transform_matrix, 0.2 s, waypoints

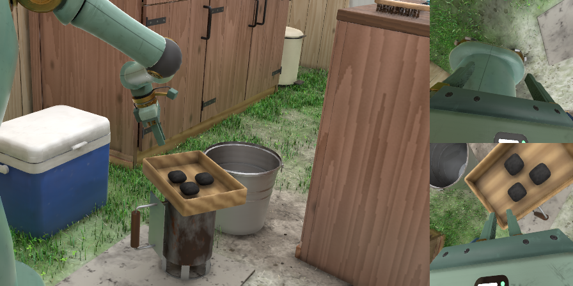R 515 -558 404, -2 -37 -93, -98 19 -6, 23. L 266 -49 482, -20 0 -98, 0 -100 0, 110. Camera -967 -278 1022, 89 -27 -38, -26 -96 8
right matrix: -0.198 -0.980 -0.020 0.515 -0.908 0.192 -0.373 -0.558 0.369 -0.056 -0.928 0.404; gripper: 0.023
left matrix: 0.979 0.001 -0.205 0.266 0.001 -1.000 -0.001 -0.049 -0.205 0.000 -0.979 0.482; gripper: 0.110

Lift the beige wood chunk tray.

right matrix: -0.039 -0.999 0.026 0.536 -0.913 0.025 -0.408 -0.575 0.407 -0.039 -0.913 0.395
